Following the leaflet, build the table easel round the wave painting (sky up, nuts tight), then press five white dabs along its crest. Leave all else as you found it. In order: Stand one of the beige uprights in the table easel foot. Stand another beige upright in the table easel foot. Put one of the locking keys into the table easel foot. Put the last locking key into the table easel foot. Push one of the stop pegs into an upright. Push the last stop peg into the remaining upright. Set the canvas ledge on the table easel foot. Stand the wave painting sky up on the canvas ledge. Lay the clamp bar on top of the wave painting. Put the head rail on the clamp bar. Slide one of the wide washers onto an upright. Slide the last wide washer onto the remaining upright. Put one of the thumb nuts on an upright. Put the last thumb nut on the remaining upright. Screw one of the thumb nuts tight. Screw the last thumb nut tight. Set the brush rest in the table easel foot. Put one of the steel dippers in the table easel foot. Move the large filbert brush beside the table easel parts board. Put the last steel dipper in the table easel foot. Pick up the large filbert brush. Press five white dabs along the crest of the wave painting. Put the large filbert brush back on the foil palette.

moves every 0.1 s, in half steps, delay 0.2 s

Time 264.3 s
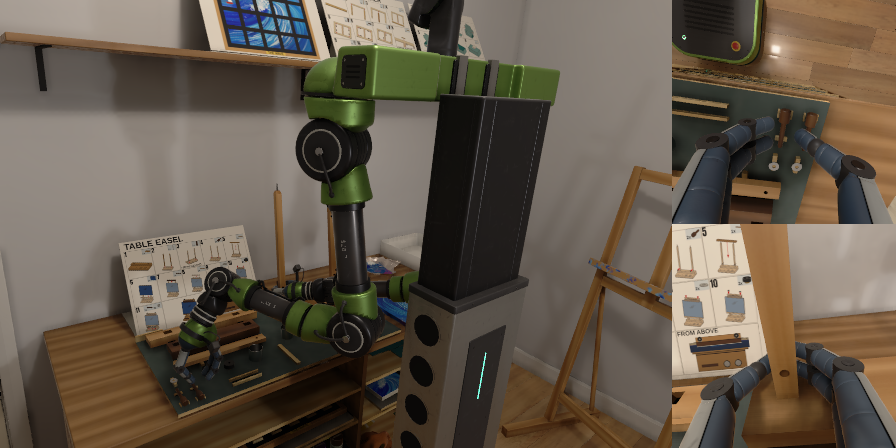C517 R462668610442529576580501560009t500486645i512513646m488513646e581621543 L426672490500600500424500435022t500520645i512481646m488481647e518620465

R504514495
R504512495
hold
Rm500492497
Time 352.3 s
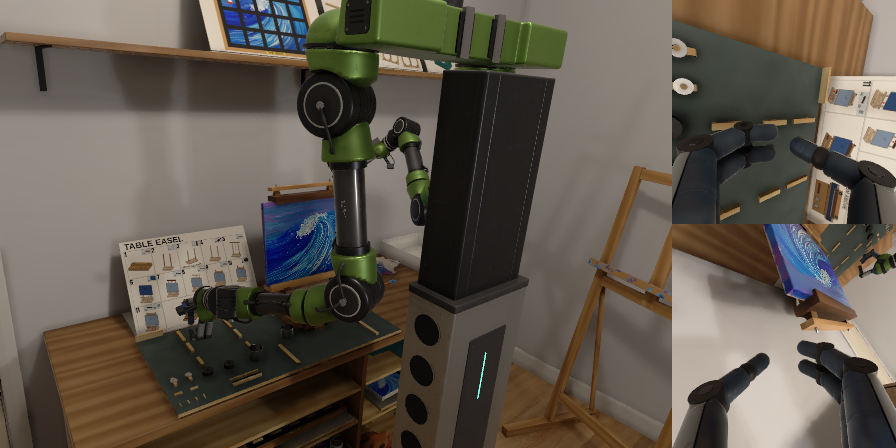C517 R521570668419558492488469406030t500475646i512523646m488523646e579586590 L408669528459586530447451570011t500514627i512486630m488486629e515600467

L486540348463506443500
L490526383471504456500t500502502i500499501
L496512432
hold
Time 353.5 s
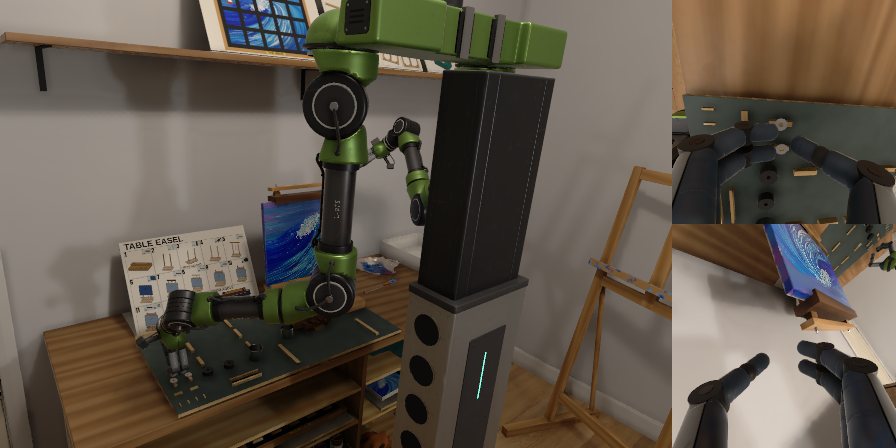C517 R521570668419558492488469406030t500475646i512523646m488523646e579586590 L406677501492599511440486579012t500515630i512486630m488486630e504601472

L502500501
hold
hold
L500522500
L499544502
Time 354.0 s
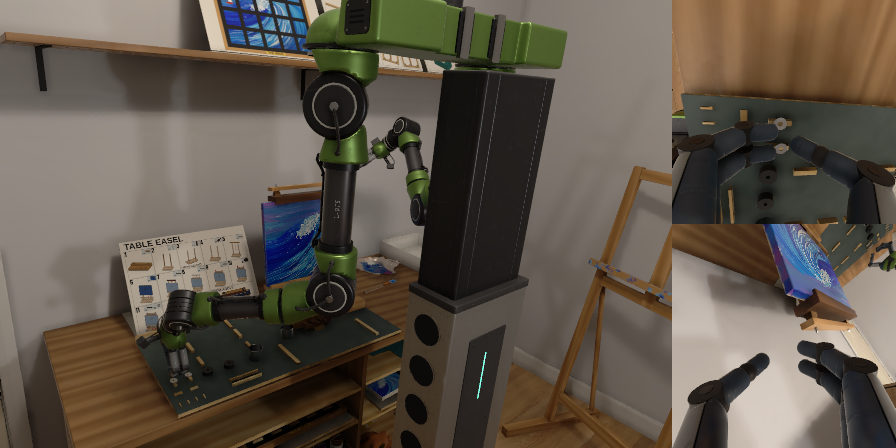C517 R521570668419558492488469406030t500475646i512523646m488523646e579586590 L406677501492599511440486579012t500515630i512486630m488486630e504601472

L500550500
L500540500
L501528498
L501522498
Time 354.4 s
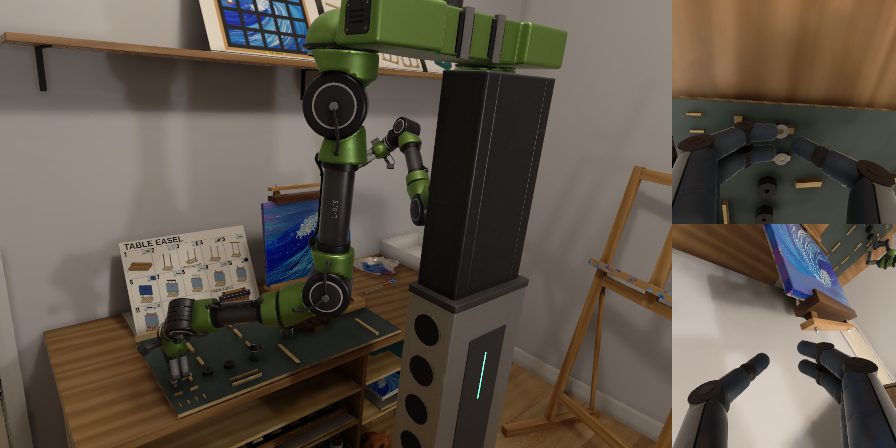C517 R521570668419558492488469406030t500475646i512523646m488523646e579586590 L406684502492599511440486579012t500515630i512486630m488486630e502601473

L501514498
hold
hold
L501500498500502500500t500496500i500504500m500504500
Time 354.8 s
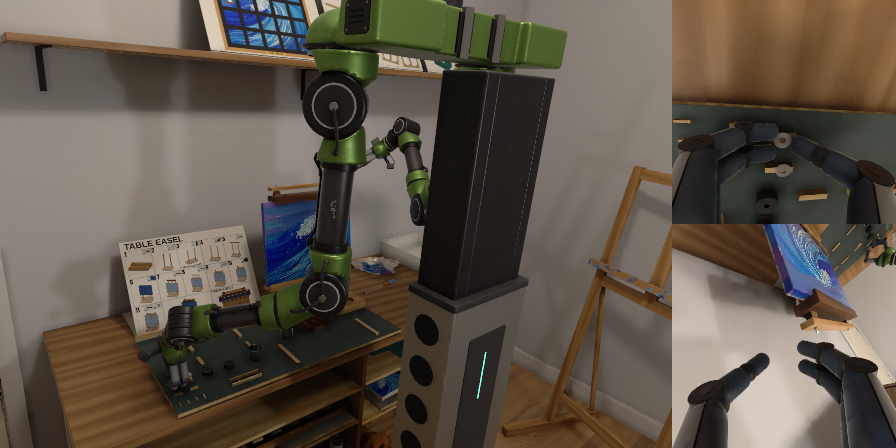C517 R521570668419558492488469406030t500475646i512523646m488523646e579586590 L406687502492599511440486579012t500515629i512486630m488486630e501601473

Lt500495500i500505500m500505500
Lt500495500i500505500
Lt500495500i500505500m500505500
Lt500495500i500505500m500505500
Lt500501500i500505500m500505500
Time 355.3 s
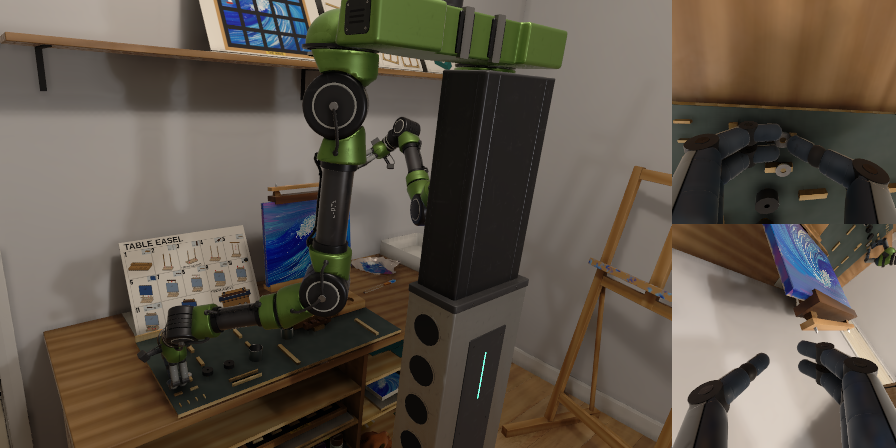C517 R521570668419558492488469406030t500475646i512523646m488523646e579586590 L406686502492599511440486579004t500511629i512490631m488490630e501601473

Lt500499499i500501499m500501499
L501504498t500497498i500502498m500503498
Lt500494497i500502497
Li500503498m500503498
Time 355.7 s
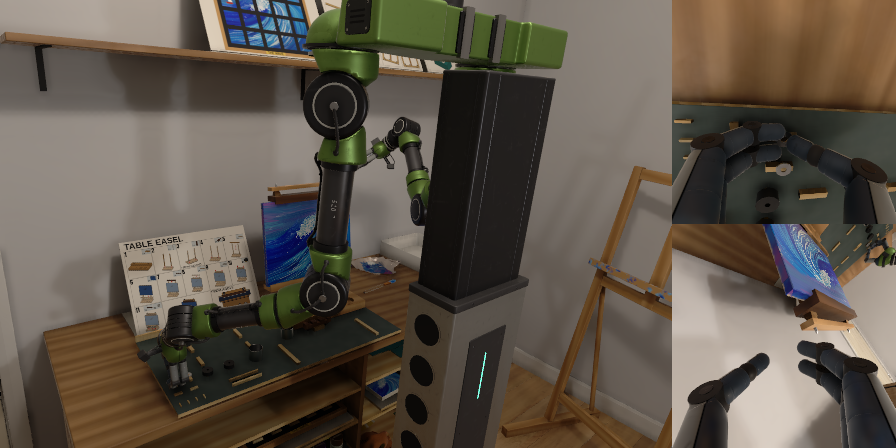C517 R521570668419558492488469406030t500475646i512523646m488523646e579586590 L406686502492599511440486579003t500511630i512492631m488491631e501601473

hold
Lt500495498
hold
hold
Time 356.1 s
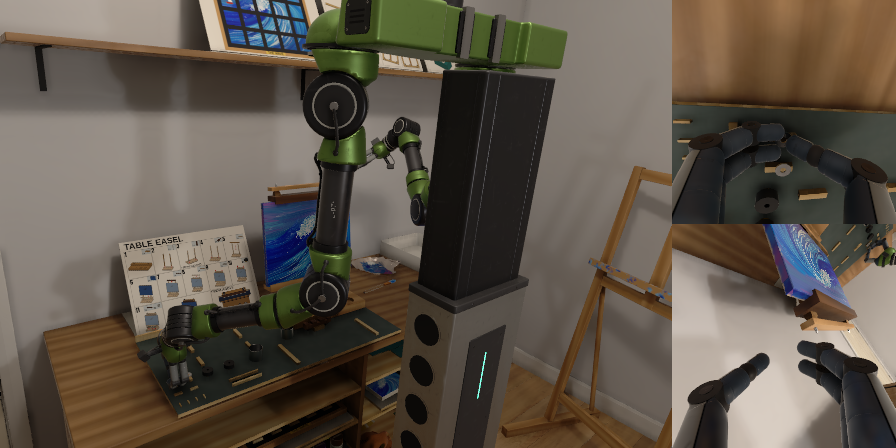C517 R521570668419558492488469406030t500475646i512523646m488523646e579586590 L406686502492599511440486579003t500511630i512492631m488490631e500601473

L501490498
L501474498
L502442501
L501414508500502500500
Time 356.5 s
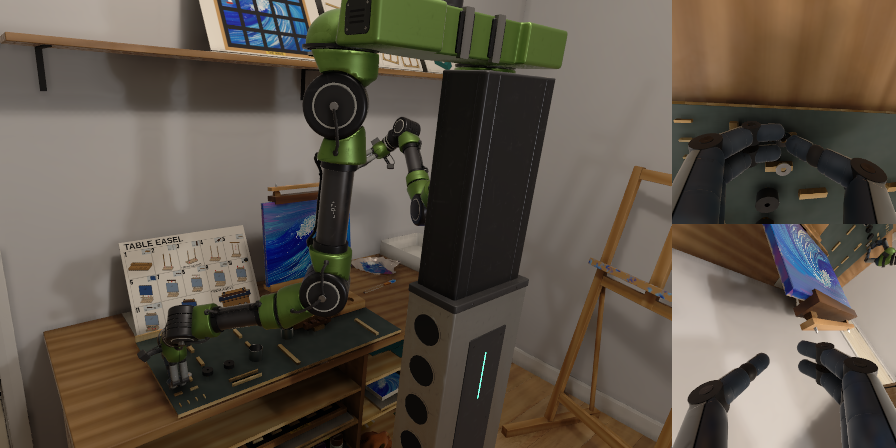C517 R521570668419558492488469406030t500475646i512523646m488523646e579586590 L406684502492599511440486579003t500510630i512492631m488490631e501601473

L504396535501514496500
L508390566500528493500
L513398597500536490500
L517410618503536490500
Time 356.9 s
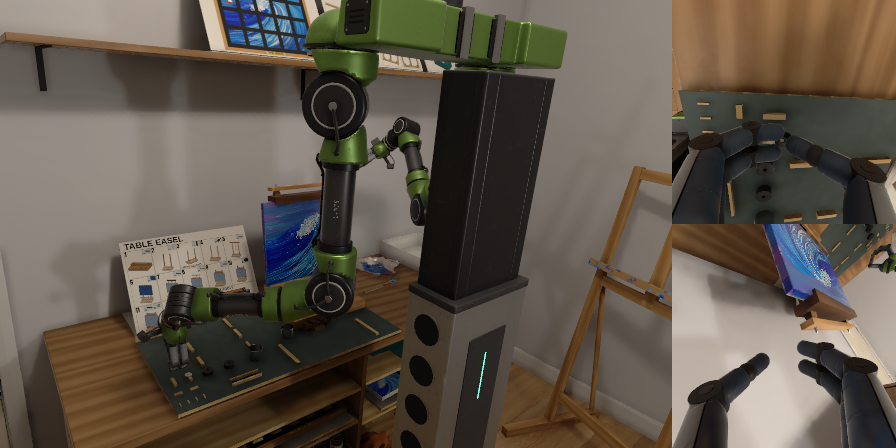C517 R522570668419558492488469406030t500475646i512523646m488523646e579586590 L407668509495599512448487584003t500510630i512492631m488490631e503601472

L521420630503534490500
L522426635504532491500
L523428637504530491500
L526428636504528491500
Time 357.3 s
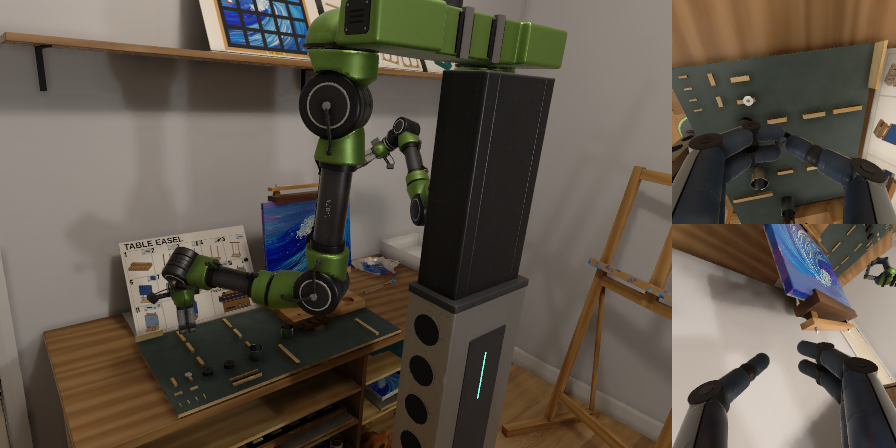C517 R521570668419558492488469406030t500475646i512523646m488523646e579586590 L410654530502599512464489593003t500510630i512492631m488490631e497601474

L526428636503528492500
L526428636505528494500
L528428637505526494500
L529428636505526494500
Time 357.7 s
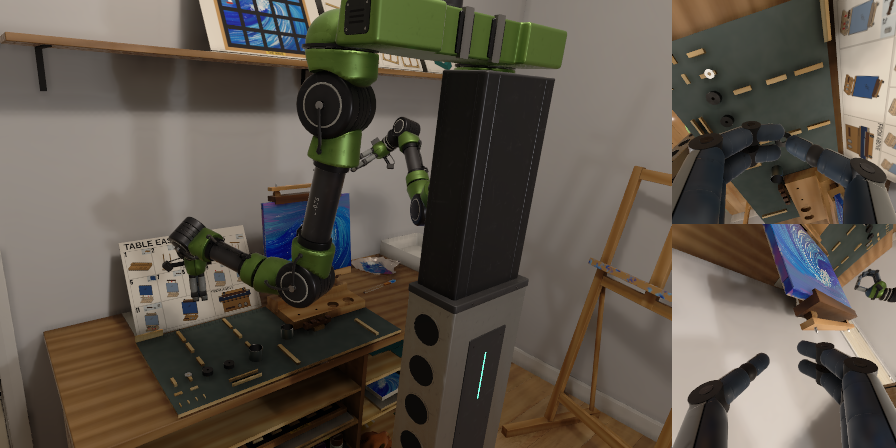C517 R521570668419558492488469406030t500475646i512523646m488523646e579586590 L414644550508599513477489597003t500510630i512492631m488490631e487600481

L529428636504526495500
L530428634504524495500
L532428635502524497500
L533426634502524497500
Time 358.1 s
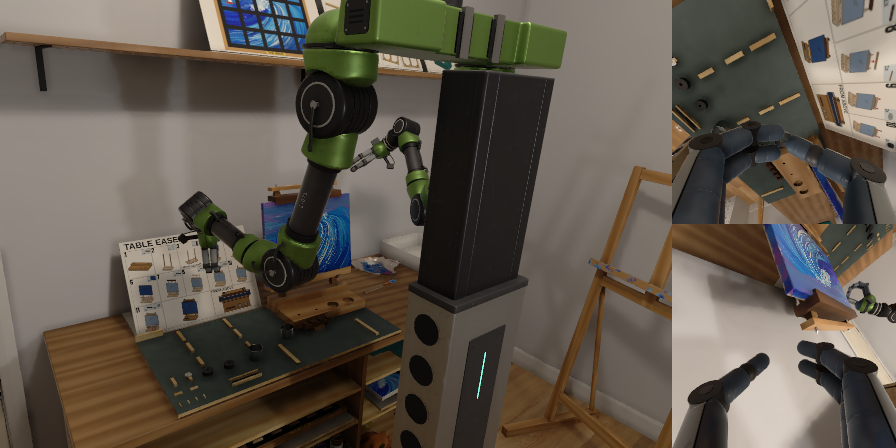C517 R521570668419558492488469406030t500475646i512523646m488523646e579586590 L419631576513598513493488599003t500510630i512492631m488490631e478596493

L534426632502524497500
L536424629502524497500
L540422627502522497500
L546420626502522497500
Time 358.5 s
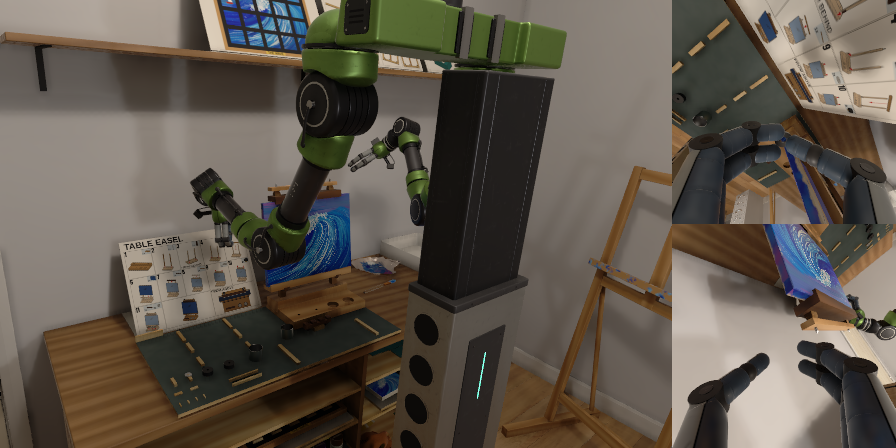C517 R521570668419558492488469406030t500475646i512523646m488523646e579586590 L425619598517598511507488599002t500510630i512492631m488490631e470589508

L551418623502522497500
L558418620502522497500
L565418613501520498500
L573418609503520500500
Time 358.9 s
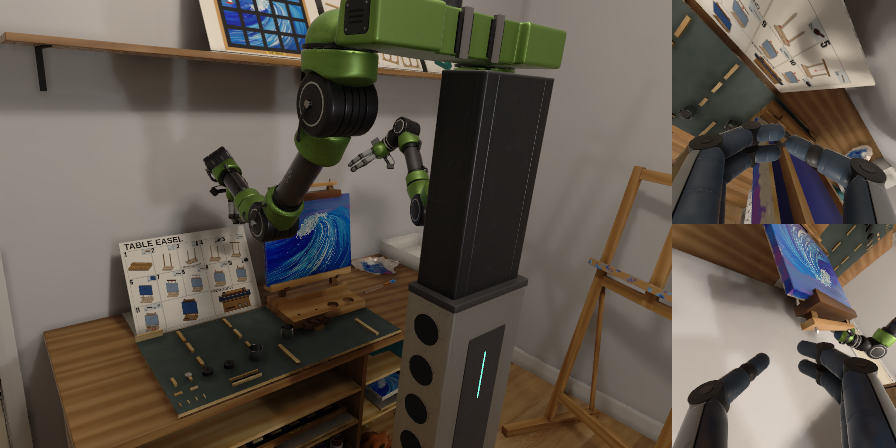C517 R521570668419558492488469406030t500475646i512523646m488523646e579586590 L432607617519598509518487598002t500510630i512492631m488490631e466577525

L584418602503518500500
L593418593503518500500
L602420583502518501500
L611422575502518501500
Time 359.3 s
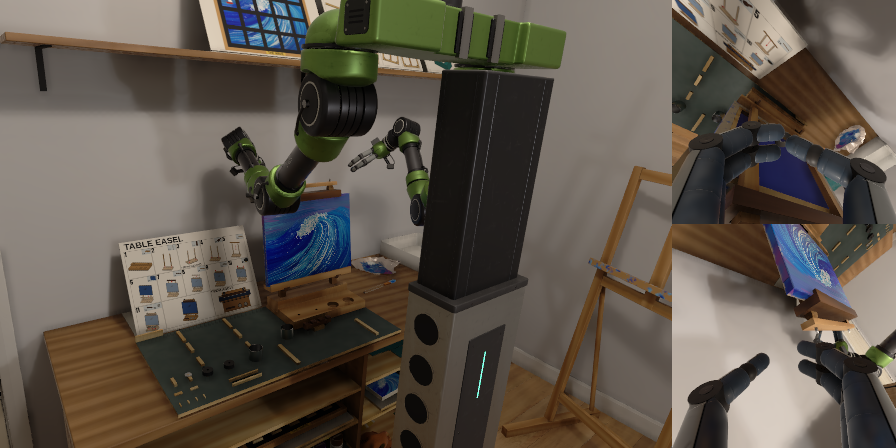C517 R521570668419558492488469406030t500475646i512523646m488523646e579586590 L448593637521598507530486595002t500510630i512492631m488490631e467565539

L618426565502518501500
L626428556503516500500
L632432543503516500500
L638436532503514500500
